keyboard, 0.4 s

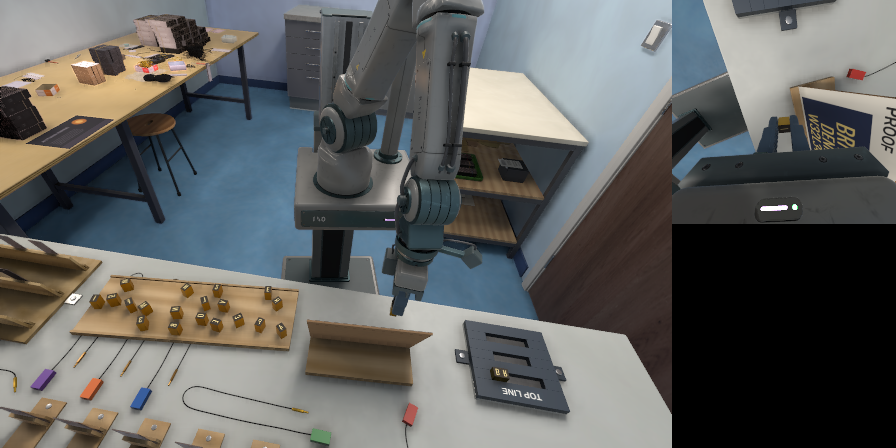R 149 499 344, -3 99 -12, -23 -13 -97, 16. Base. Camera 1381, 4 66 75, 100 -6 0

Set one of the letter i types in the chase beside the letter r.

> d101 f5 s42 k1 q2 x16
